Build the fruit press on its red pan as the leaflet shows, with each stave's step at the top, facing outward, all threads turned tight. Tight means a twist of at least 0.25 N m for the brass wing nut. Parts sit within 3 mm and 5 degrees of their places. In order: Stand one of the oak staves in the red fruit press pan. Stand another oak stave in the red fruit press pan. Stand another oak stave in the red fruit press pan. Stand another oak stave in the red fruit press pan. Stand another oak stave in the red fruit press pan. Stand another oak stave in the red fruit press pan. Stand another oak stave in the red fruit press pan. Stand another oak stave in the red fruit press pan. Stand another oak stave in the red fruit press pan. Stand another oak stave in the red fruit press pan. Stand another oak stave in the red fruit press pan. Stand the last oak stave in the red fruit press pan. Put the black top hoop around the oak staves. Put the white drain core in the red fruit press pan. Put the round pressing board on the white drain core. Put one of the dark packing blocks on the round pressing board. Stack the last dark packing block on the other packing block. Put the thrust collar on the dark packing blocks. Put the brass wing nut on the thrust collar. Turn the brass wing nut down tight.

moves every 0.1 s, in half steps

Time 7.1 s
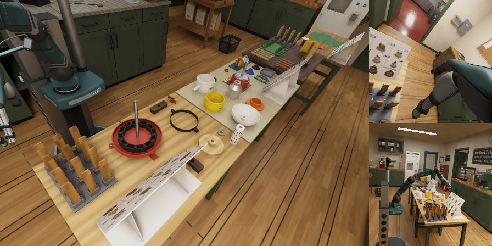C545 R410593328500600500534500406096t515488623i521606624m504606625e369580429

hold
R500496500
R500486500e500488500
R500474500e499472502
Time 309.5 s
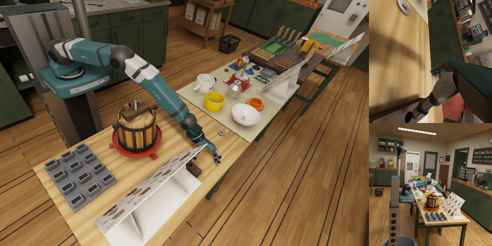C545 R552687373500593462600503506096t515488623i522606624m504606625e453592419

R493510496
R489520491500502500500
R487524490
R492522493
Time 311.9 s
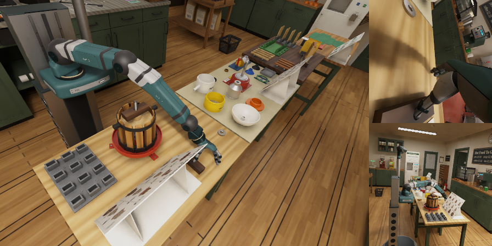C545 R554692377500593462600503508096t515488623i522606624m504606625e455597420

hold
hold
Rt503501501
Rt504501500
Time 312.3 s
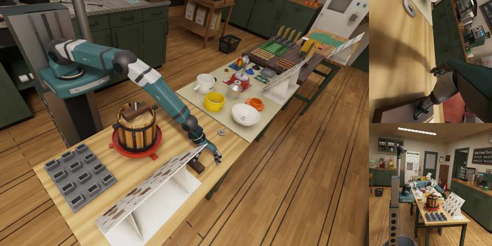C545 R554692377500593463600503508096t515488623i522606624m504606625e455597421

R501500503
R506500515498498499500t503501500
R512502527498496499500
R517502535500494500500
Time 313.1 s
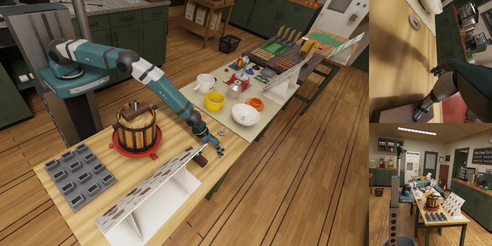C545 R559692387503593462599503514096t515485621i522606624m504606625e457598425

R508498518
R501490510500498500500t502498500
R499480506501500498500t501499500
R499464497506510497500
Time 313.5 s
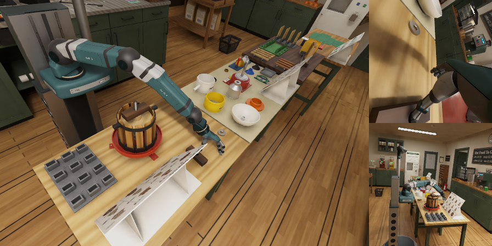C545 R560690390503593463599502514096t517482620i522606624m504606625e457597426

R502450488515520494500t499504503
R503442479520528493500t499505503
R503440479522530494500
R502462488515520494500t499502501
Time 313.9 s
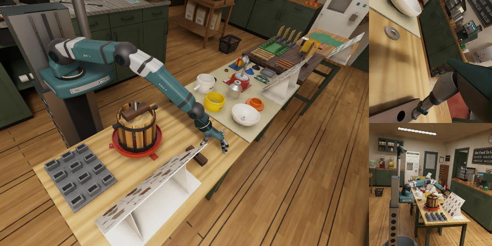C545 R561678387502597475600497496096t516487623i522606624m504606625e456591425

R501484494
hold
hold
hold
R489504499510512499500
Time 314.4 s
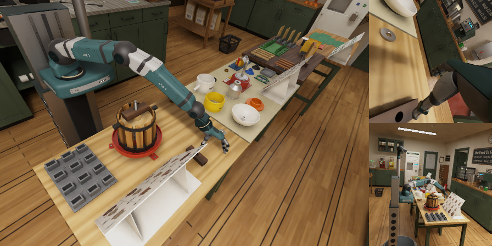C545 R561678387502597476600496494096t515488623i522606624m504606625e455590425

R479508497522528494500
R462510495535548487500
R448514494544562483500
R441516494549568482500
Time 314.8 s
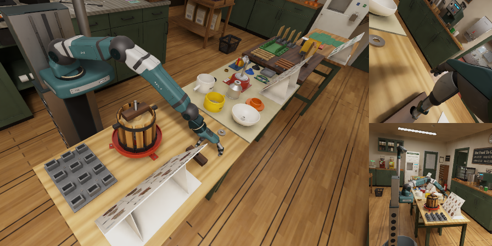C545 R554680387506600497593493464096t515488623i522606624m504606625e453584423

R442518493547566481500
R453514494538554485500
R467512498526536490500
R483506497514520496500
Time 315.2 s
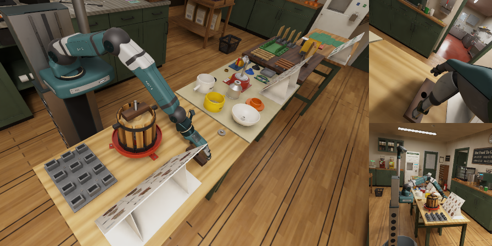C545 R545683387521596519572498431096t515488623i522606624m504606625e449577421

hold
hold
hold
R500498500500500500500
Rt500497499i500504498m500502499
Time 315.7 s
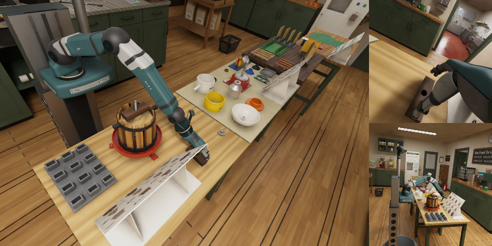C545 R544683387522595521570500428096t515488623i522606624m504606625e449577421

R500500500t500489495i500513493m500508495
Rt500482490i500519488m500513492
Rt500481486i499518486m500519486
Rt501486488i499510491m500513490
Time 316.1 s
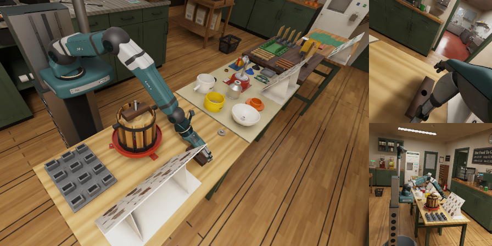C545 R544683387522595521570500428096t515468612i521625611m504623614e449577421

Ri500507493m500510491
Rt499497497i500504497m500506496
Rt499499498
R500502500t500504503i500495504m500496504
